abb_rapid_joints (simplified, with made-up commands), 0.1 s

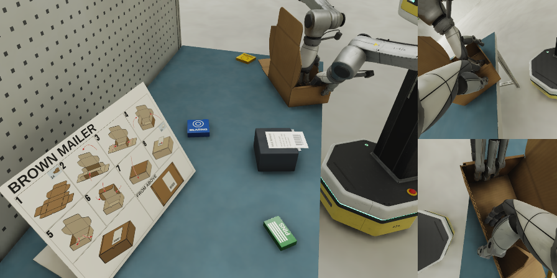R joints 68 36 -83 111 68 -78 59, 509 -35 885, -47 -28 -84, 71 44 -55, 61, tips 12 9 134, 25 85 135, 7 87 134, -11 89 131. L joints 55 56 -66 107 100 -54 -47, 562 156 891, 0 0 -100, 12 99 0, 4, tips 26 -85 118, 30 -106 132, 6 -104 141, -18 -102 134. Torso joints 782. Base. Camera 1214 1033 1540, -19 -75 -63, -97 24 0
T_ROB_R: MoveAbsJ [68.4,35.7,-82.7,111.0,67.7,-78.0,59.0], v10, fine, tool0;
T_ROB_R: g_MoveTo 60.6;
T_ROB_R: Set_thumb [11.8,9.1,133.9];
T_ROB_R: Set_index [24.5,84.9,134.9];
T_ROB_R: Set_middle [6.5,86.9,134.2];
T_ROB_R: Set_ring [-11.4,89.2,131.3];
T_ROB_L: MoveAbsJ [54.9,56.4,-66.1,106.8,99.6,-54.2,-47.3], v10, fine, tool0;
T_ROB_L: g_MoveTo 3.6;
T_ROB_L: Set_thumb [25.7,-85.0,117.6];
T_ROB_L: Set_index [29.6,-105.8,131.9];
T_ROB_L: Set_middle [5.7,-103.9,140.9];
T_ROB_L: Set_ring [-18.0,-102.0,134.2];
Set_torso [782.4];
Set_base [0.0,0.0,0.0];

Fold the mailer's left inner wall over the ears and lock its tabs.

T_ROB_R: MoveAbsJ [68.1,35.0,-83.2,109.6,68.6,-78.2,58.1], v60, fine, tool0;
T_ROB_R: g_MoveTo 54.7;
T_ROB_R: Set_thumb [12.3,15.0,133.9];
T_ROB_R: Set_index [24.5,83.0,134.9];
T_ROB_R: Set_middle [6.2,85.7,135.6];
T_ROB_R: Set_ring [-11.4,84.3,131.3];
T_ROB_L: MoveAbsJ [55.0,56.1,-67.2,106.6,97.6,-54.1,-45.7], v50, fine, tool0;
T_ROB_L: g_MoveTo 0.0;
T_ROB_L: Set_thumb [27.7,-93.9,109.8];
T_ROB_L: Set_index [28.3,-96.5,133.4];
T_ROB_L: Set_middle [5.9,-95.0,141.0];
T_ROB_L: Set_ring [-16.9,-93.7,135.0];
Set_torso [781.1];
Set_base [-0.1,-0.1,0.0];
